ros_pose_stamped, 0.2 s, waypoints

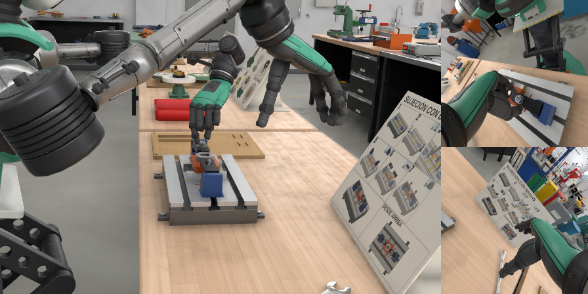R 468 -401 258, 0 1 -100, 100 0 0, 96, tips 15 -12 123, 21 106 124, 4 106 125, -13 107 122, -28 104 102. L 489 43 114, 0 0 -100, 80 61 0, 17, tips 15 -25 124, 15 -70 126, 6 -43 74, -10 -40 65, -21 -39 59. Base. Camera 32 -1099 437, 39 88 -27, 92 -39 4
right_pose: {position: {x: 0.4675, y: -0.4006, z: 0.2579}, orientation: {x: -0.706, y: -0.708, z: -0.002, w: 0.004}}
right_gripper: {position: 0.0960}
right_thumb: {thumb_x: 0.0150, thumb_y: -0.0121, thumb_z: 0.1231}
right_index: {index_x: 0.0211, index_y: 0.1057, index_z: 0.1242}
right_middle: {middle_x: 0.0040, middle_y: 0.1063, middle_z: 0.1253}
right_ring: {ring_x: -0.0125, ring_y: 0.1067, ring_z: 0.1216}
right_little: {little_x: -0.0281, little_y: 0.1044, little_z: 0.1022}
left_pose: {position: {x: 0.4889, y: 0.0432, z: 0.1136}, orientation: {x: 0.444, y: 0.896, z: 0.000, w: 0.001}}
left_gripper: {position: 0.0170}
left_thumb: {thumb_x: 0.0152, thumb_y: -0.0245, thumb_z: 0.1241}
left_index: {index_x: 0.0150, index_y: -0.0696, index_z: 0.1256}
left_middle: {middle_x: 0.0062, middle_y: -0.0435, middle_z: 0.0738}
left_ring: {ring_x: -0.0096, ring_y: -0.0404, ring_z: 0.0654}
left_little: {little_x: -0.0214, little_y: -0.0394, little_z: 0.0593}
base: {forward: 0.0000, left: 0.0000, turn_left: 0.000}

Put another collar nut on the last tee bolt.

right_pose: {position: {x: 0.4671, y: -0.3998, z: 0.2584}, orientation: {x: -0.707, y: -0.707, z: 0.000, w: 0.000}}
left_pose: {position: {x: 0.4983, y: 0.0645, z: 0.1344}, orientation: {x: 0.368, y: 0.930, z: 0.001, w: 0.004}}
left_thumb: {thumb_x: 0.0153, thumb_y: -0.0246, thumb_z: 0.1241}
left_index: {index_x: 0.0149, index_y: -0.0694, index_z: 0.1256}
left_middle: {middle_x: 0.0058, middle_y: -0.0432, middle_z: 0.0740}
left_ring: {ring_x: -0.0096, ring_y: -0.0405, ring_z: 0.0652}
left_little: {little_x: -0.0216, little_y: -0.0399, little_z: 0.0584}
base: {forward: 0.0001, left: 0.0000, turn_left: 0.001}
